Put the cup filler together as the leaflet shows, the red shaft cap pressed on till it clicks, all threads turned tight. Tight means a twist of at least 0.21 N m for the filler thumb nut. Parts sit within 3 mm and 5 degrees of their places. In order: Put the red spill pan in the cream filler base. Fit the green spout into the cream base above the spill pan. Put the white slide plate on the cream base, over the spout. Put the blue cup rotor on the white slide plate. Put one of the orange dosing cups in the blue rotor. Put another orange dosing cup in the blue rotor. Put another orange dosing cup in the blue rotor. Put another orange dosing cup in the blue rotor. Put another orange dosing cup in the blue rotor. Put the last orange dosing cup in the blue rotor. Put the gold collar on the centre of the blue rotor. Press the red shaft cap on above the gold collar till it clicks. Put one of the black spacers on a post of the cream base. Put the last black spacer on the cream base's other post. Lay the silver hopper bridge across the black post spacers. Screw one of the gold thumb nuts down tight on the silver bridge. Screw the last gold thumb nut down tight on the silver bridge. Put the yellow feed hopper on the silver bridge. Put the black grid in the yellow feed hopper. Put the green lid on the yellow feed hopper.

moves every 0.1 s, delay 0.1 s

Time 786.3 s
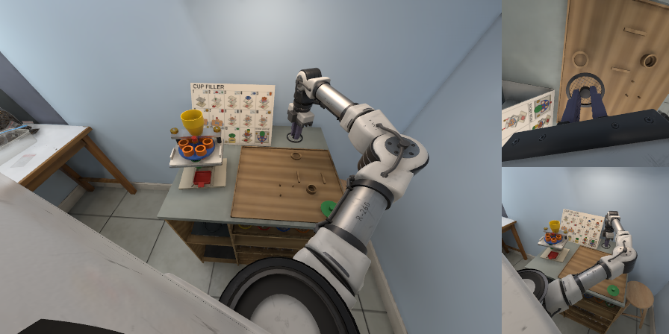C548 R539610394502600500537499407018e566559309

R453474496
R453476496500499501500
R452476496500498501500
R452476496
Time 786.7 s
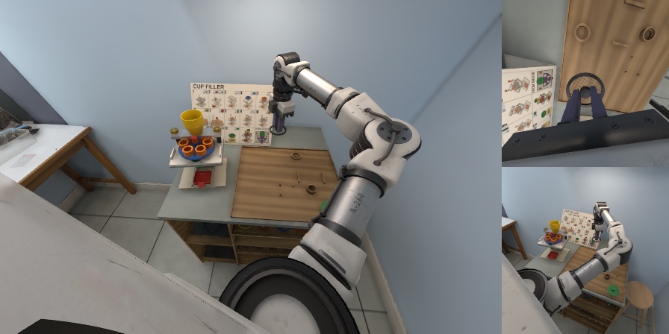C548 R521601393501600500538500408018e558553313

R452477495500499500500
R452478495500499500500
R452478496500498500500
R452479496
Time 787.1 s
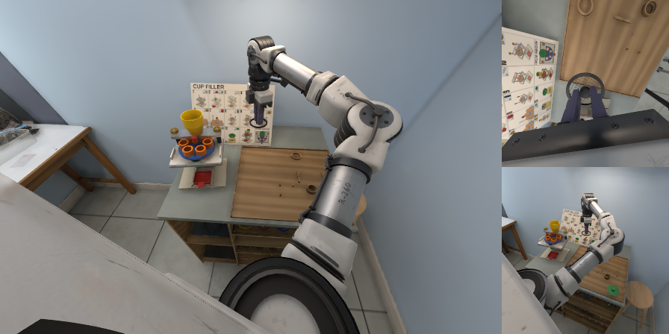C548 R501591391501600500540500408018e548548318

R451480496500499500500
R450481496500499500500
R451481496500499500500
R451482496500498500500
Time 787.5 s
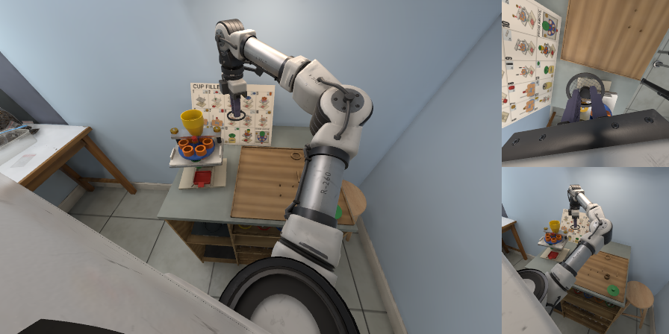C548 R479582389502600500541500409018e533543323

R450483495
R450486495500499500500
R452489496500499500500
R457493496
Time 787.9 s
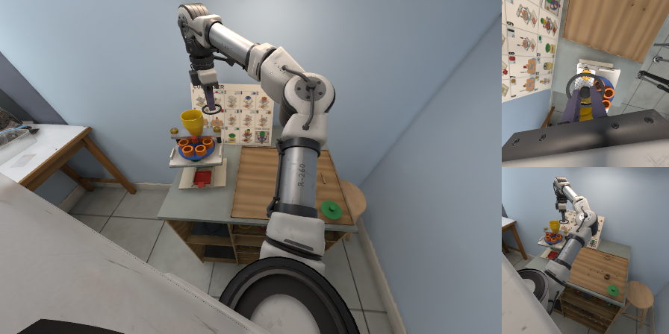C548 R456575387502600500543499410018e516540326

R465500497500499500500
R474507498
R486510499
R496510499
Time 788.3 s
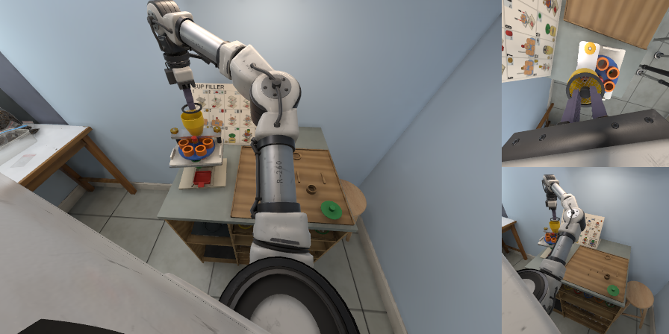C548 R444576386502600500544499410018e507542327

R500507500
hold
hold
hold
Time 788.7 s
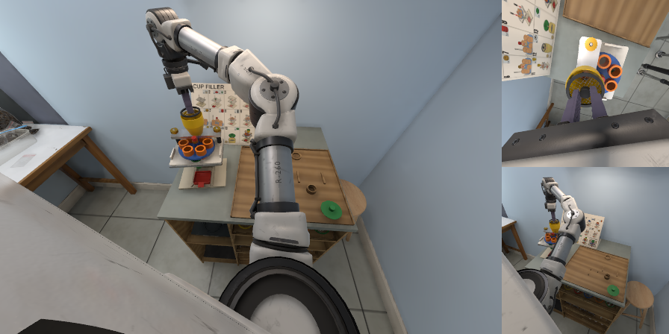C548 R444578386502600500544499410018e508542327

hold
R500502500
R501504500
R501504500
R500503500
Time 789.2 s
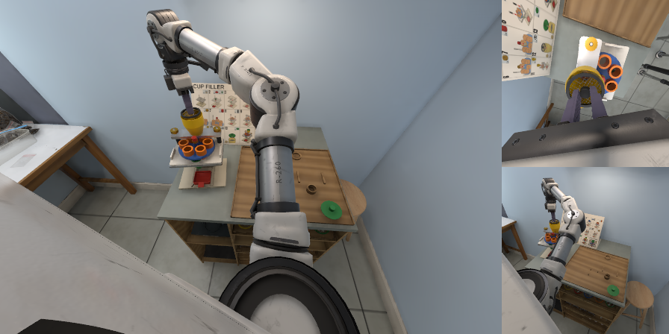C548 R444580386502600500544500410018e508543328

R500503500
R500504500
R501505500
R500505500
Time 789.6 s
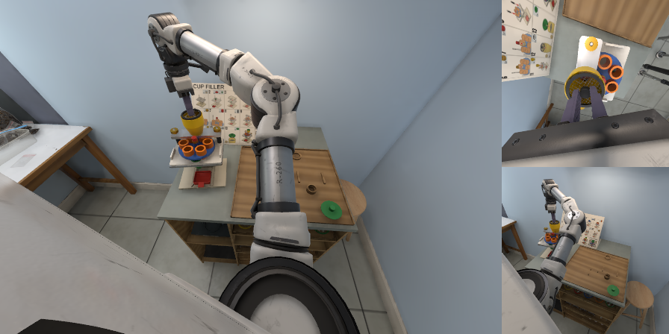C548 R444582386502600500544499410018e509543328

R500505500
R500506500
R500506500
R500506500
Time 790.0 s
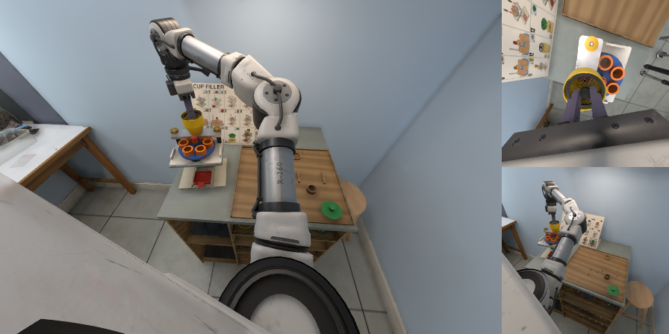C548 R444584386502600500544499410018e510544328

R500505500
R501505500
R500506500
R500506500e503507502
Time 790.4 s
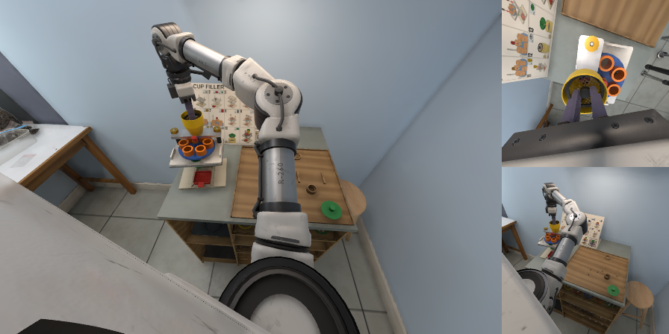C548 R444587386502600500544499410018e511545329

R500506500e503507502
R500506500e503504500
R500506500
R500504500
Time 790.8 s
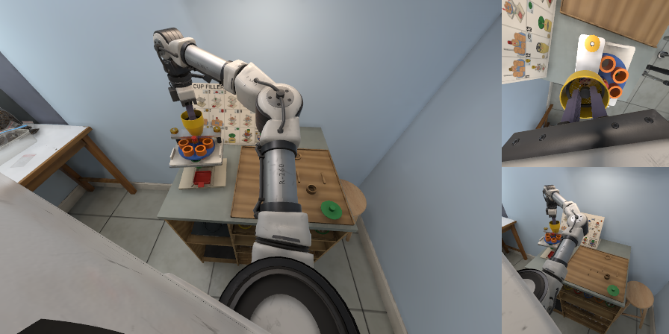C548 R444589386502600500544500410018e511547329

hold
hold
R500500500500500500510
R500500500500500500508
hold
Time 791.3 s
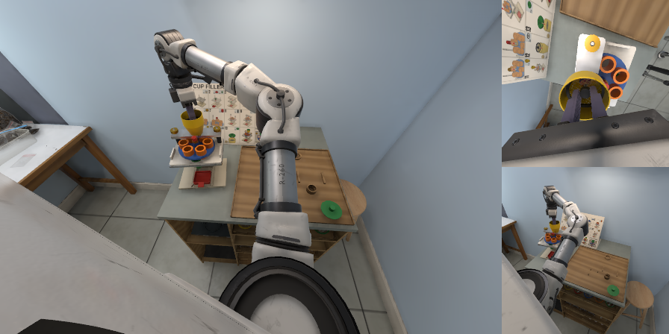C548 R444589386502600500544500410028e511547329

hold
R500497500
R500489500
R502480499
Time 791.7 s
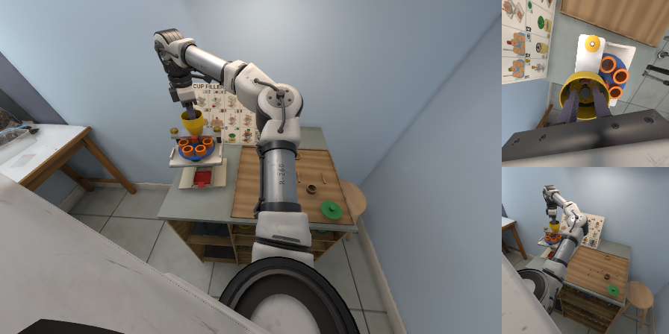C548 R445586386502600500544500410026e511547329

R507474497
R516475492500499500500
R532486486
R544498481500499500500
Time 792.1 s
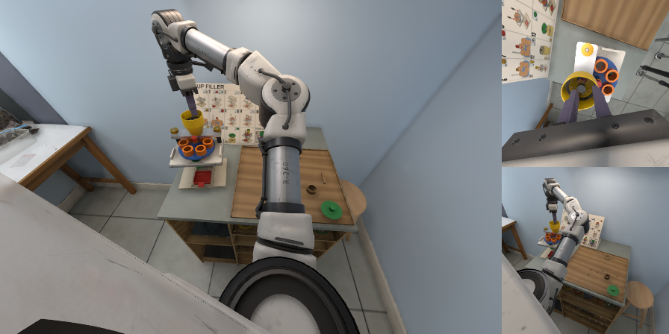C548 R452578383502600501545500411026e518542326

R548505478
R548509477500498500510
R548512477
R549513478499499500500
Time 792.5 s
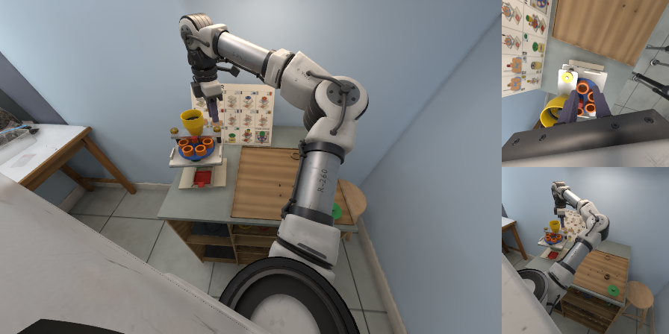C548 R475582372501600501547500412035e541541319

R548514478499499500500e547510477
R547515478
R547516478499499500500
R547517478499498500500
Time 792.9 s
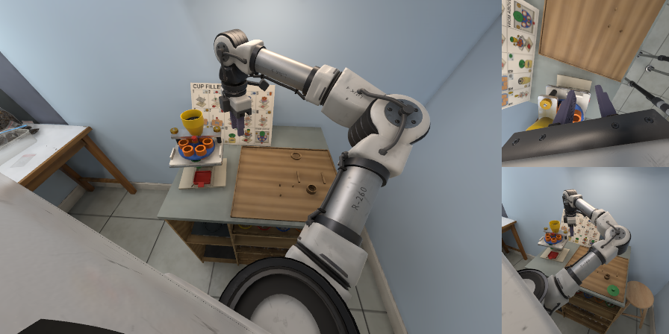C548 R495589363501600500548500412036e561545308

R547517479
R546517479
R546518479499499500500
R546519479499498500500e531519464
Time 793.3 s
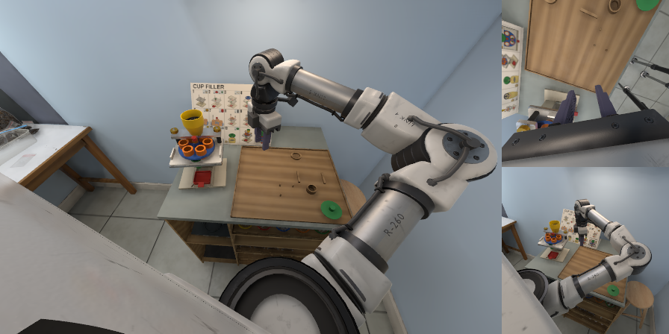C548 R515596354500600500550500414036e576551293

R546520479
R545520479500499499500
R545520480500499499500
R545521480500499500500
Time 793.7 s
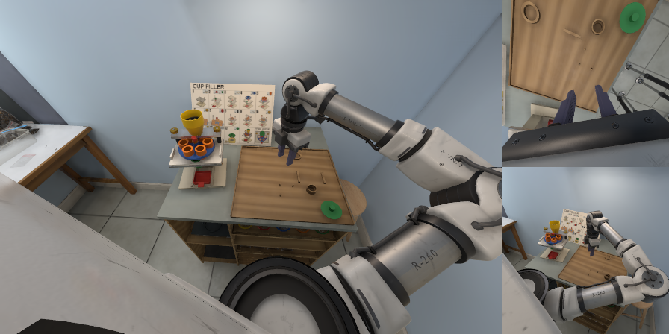C548 R532604346501600500552500414036e587558276

R545523480500499500500
R544524480500498500500
R543524480e510519462
R543525480499499500500e508520463
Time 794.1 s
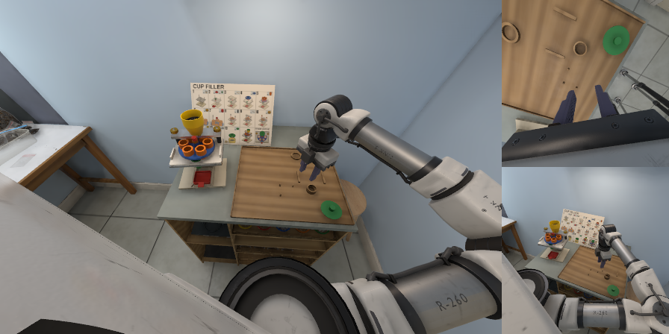C548 R553615336500600500554500416036e593566258

R543526481e506519463
R541528482500499499500e503517467
R537530483e502519468
R532531485500499500500
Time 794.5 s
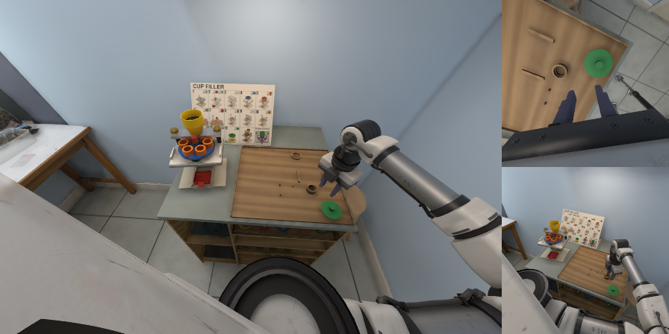C548 R570628328500600499555499416036e595574244

R524530490500499500500
R515527494
R507521497
R502515499
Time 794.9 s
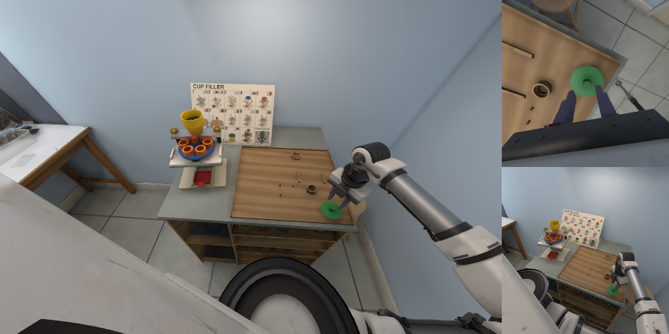C548 R575638325500600499555499417036e595581238

R500508500
hold
hold
R499505499
R498510497
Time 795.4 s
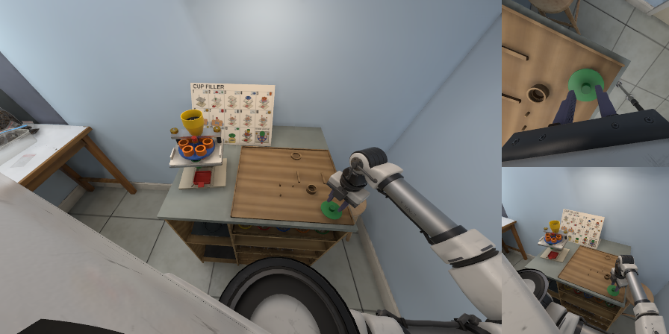C548 R575640325501600499555499417036e595582238

R499513498500499500500
R500513499
R500510500
R500507500
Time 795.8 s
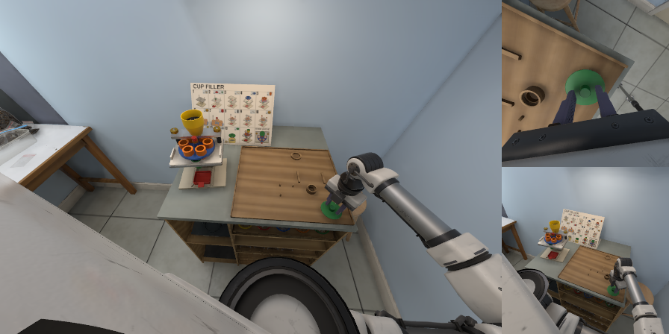C548 R575645325501600499556499417036e595584237

hold
hold
R500500500500500500475
hold
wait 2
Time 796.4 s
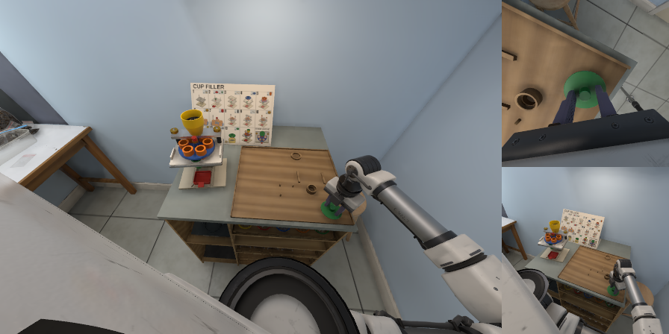C548 R575647325501600499556499417036e595585237

hold
hold
hold
hold
R499492500
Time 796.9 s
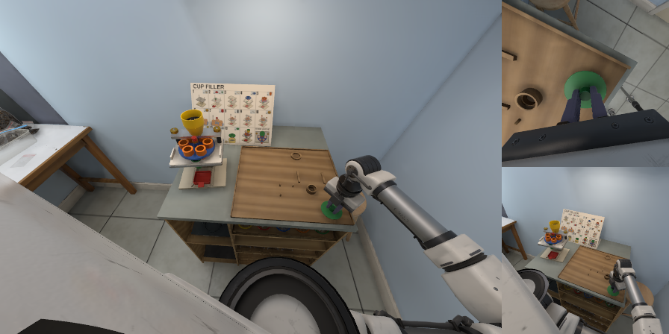C548 R575646325501600499556499417019e595585237

R498484501
R491478504500501500500
R483475508
R474471512
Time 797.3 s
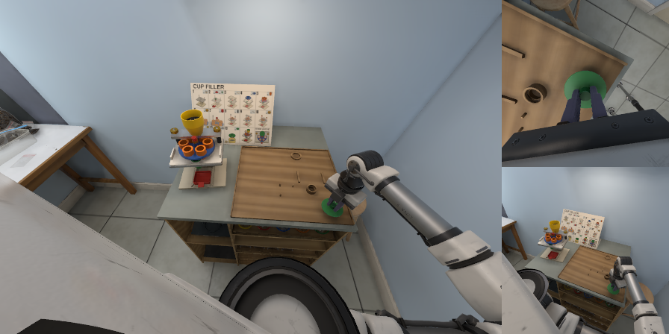C548 R572639326501600500555499417019e595580240

R467470515500501500500
R462470517
R459470518500501500500e497486537
R458471519
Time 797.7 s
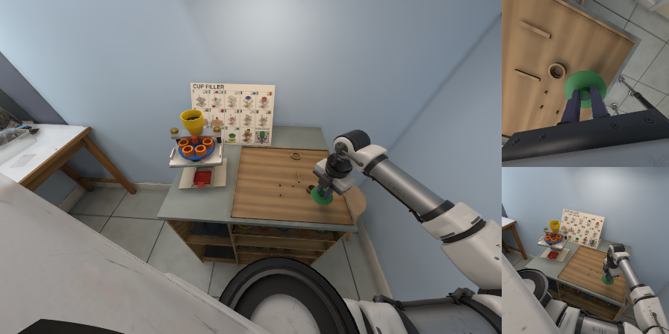C548 R556625334501600500554499416019e595573253

R457472520500501501500
R457472520500502501500
R457473520
R456474520500501500500
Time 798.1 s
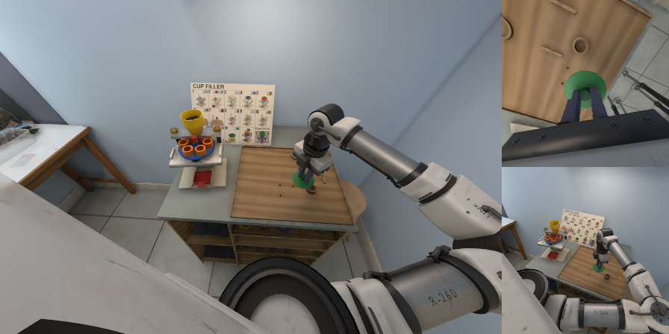C548 R540614341501600500553499415019e590565271

R456475520
R456476520500501500500e479484541
R456476520e476485540
R456476521500501500500e473484539
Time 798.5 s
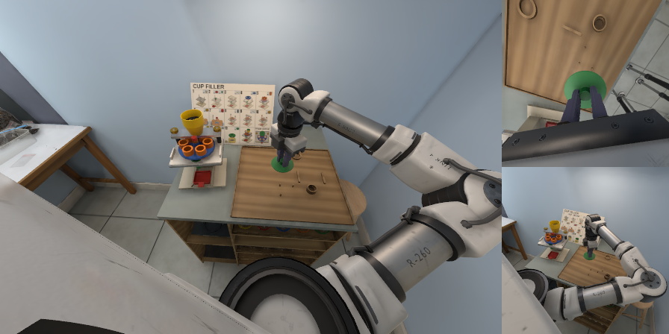C548 R521603350501600500551499414019e581557289

R456476521501501500500
R455476521501501500500
R455477521500501500500
R455478521500501500500
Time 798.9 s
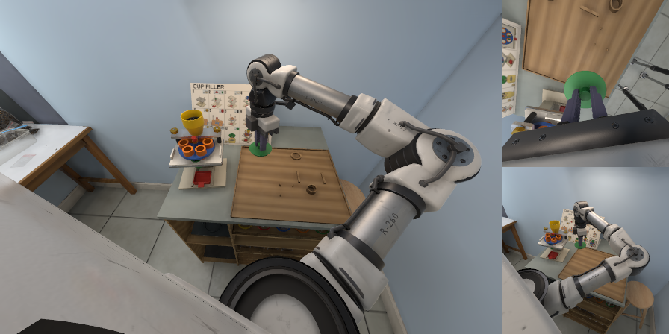C548 R499592360502600500550499413019e567550304

R455479521
R455479521501501501500e459490528
R454479521501502501500e457491526
R454480521e454491523
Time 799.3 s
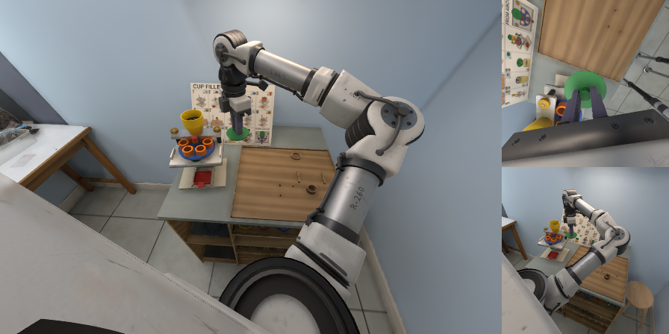C548 R482584368501600500549499413019e549545316

R453481521500501500500
R453483522500501500500
R454484522501501500500
R456487521501501500500
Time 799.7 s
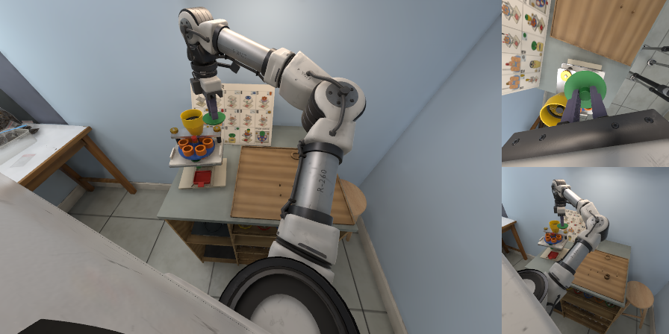C548 R462576378501600499547499412019e526541324

R459491519
R466499516501501500500
R475506512
R487510507
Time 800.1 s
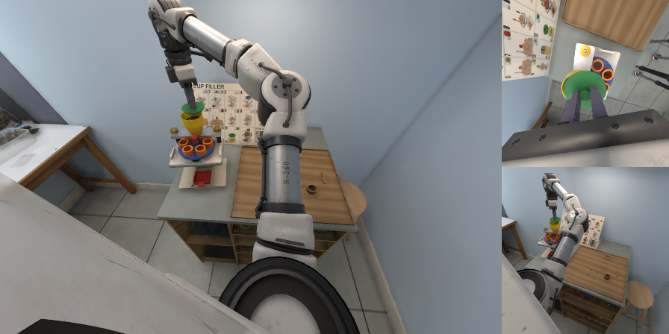C548 R446573385501600500546499411019e508541327

R496510503
R500507501
R501504500
hold
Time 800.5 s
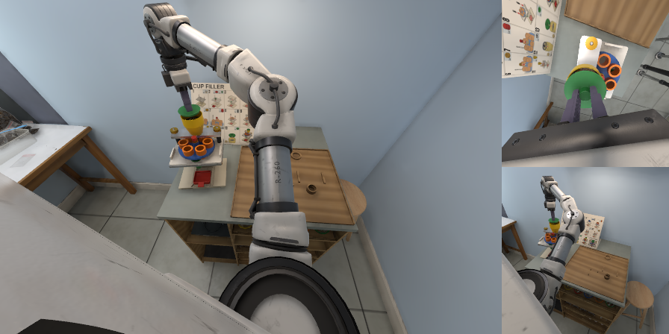C548 R444577386501600501546500411019e507543328

R500500500
hold
hold
hold
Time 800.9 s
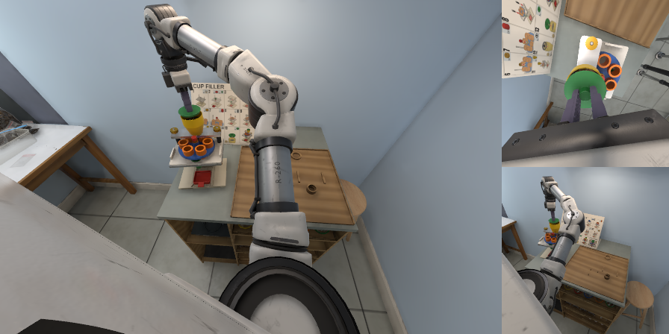C548 R444577386501600500546500411019e507543328

R501502500
R501504501
R501504501499500500500
R500503500
R500503499
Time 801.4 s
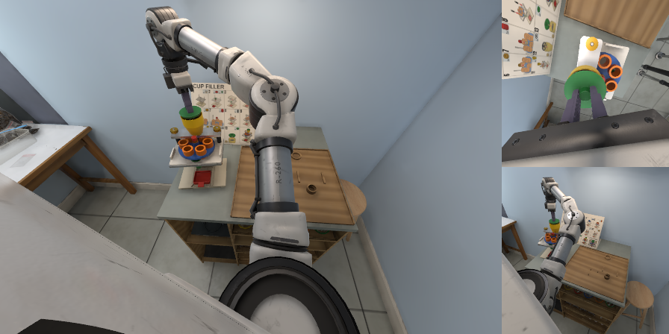C548 R444578386501600500546499411019e507544328

R500504500
R500505500
R500506500
R500504500
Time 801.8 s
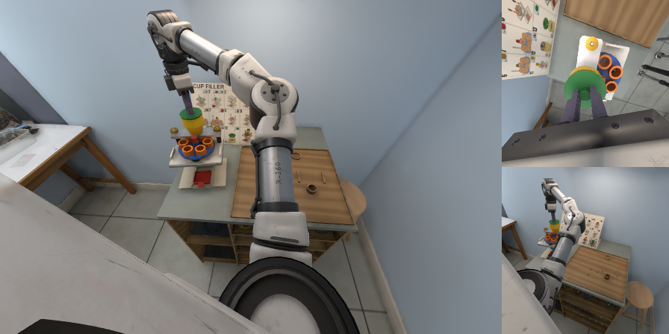C548 R444581386501600500546499411019e508544328

R500502500
hold
hold
R500501500500500500511
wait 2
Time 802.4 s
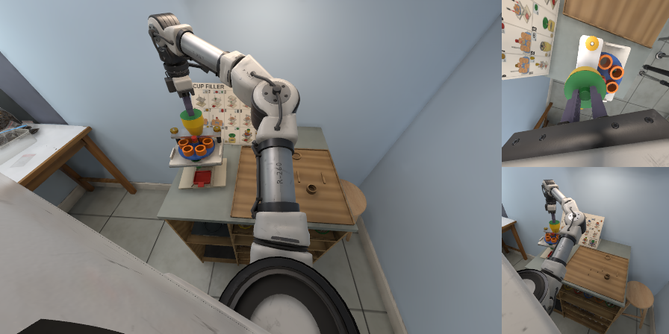C548 R444581386501600500546500411019e509545328

hold
hold
hold
R500497500
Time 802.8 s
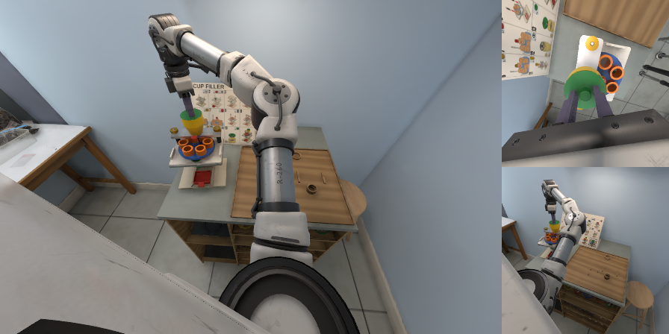C548 R444581386501600500546499411030e509545328

R500494500
R500491500
R500489500
R500484499
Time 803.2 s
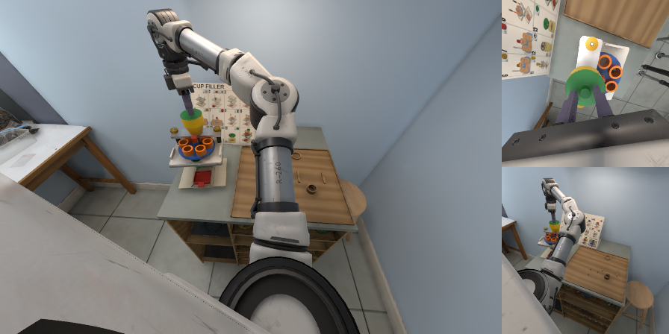C548 R444578386501600500546499411030e508543328

R500477498
R500473494
R501473489
R501476485
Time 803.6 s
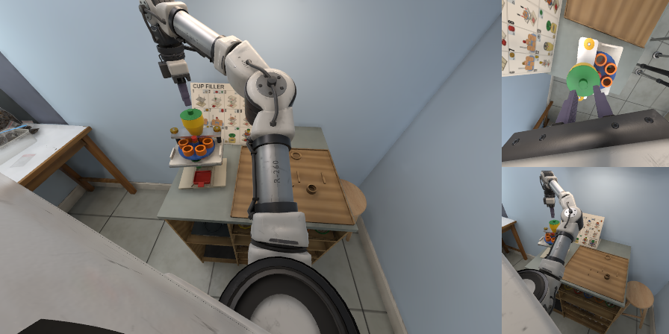C548 R444566383501600500546499411030e506538326

R502480481
R502485482
R501491485
R501496490
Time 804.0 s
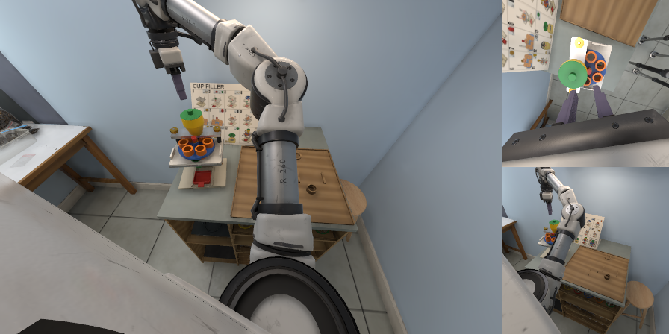C548 R445560376501600500546500411030e509534323

R501499495
R500499498
hold
hold
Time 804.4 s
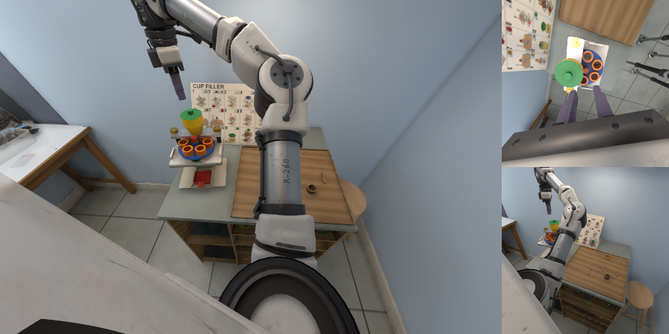C548 R445560375501600500546499411030e510534323

hold
hold
hold
hold
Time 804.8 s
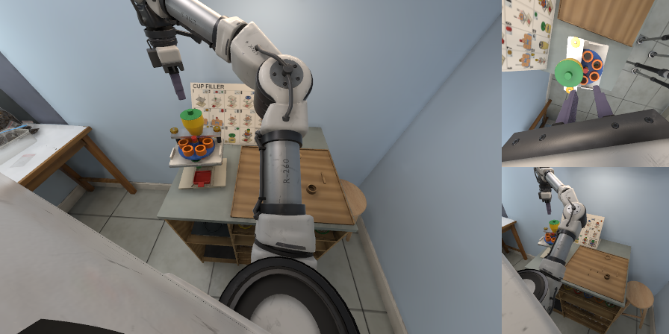C548 R445560375501600500546499411030e510534323

hold
hold
hold
hold
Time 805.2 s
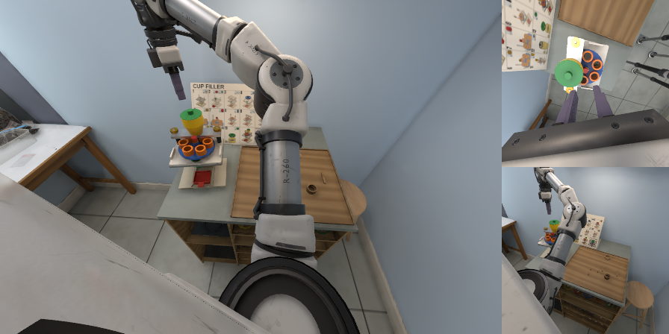C548 R445560375501600500546499411030e510534323

done
